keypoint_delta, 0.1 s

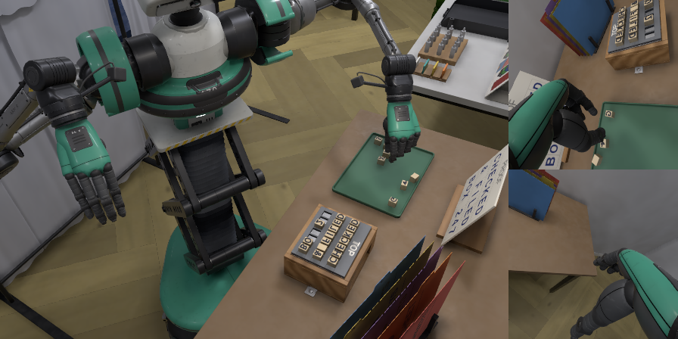R -291 589 561, 0 100 0, 48 0 -88, 96, tips 15 -12 123, 21 106 124, 4 106 125, -13 107 122, -28 104 102. L 311 806 869, 0 100 4, -4 -4 100, 12, tips 15 -28 124, 15 -66 125, 6 -43 74, -10 -40 66, -21 -39 60. Base. Camera 954, -3 70 72, 100 5 0

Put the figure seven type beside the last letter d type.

R500500500500500500500500500t500500500i500500500m500500500r500500500 L527505560509501491498500501t500500499i500500500m500500500r500500500l500500500 B500500500
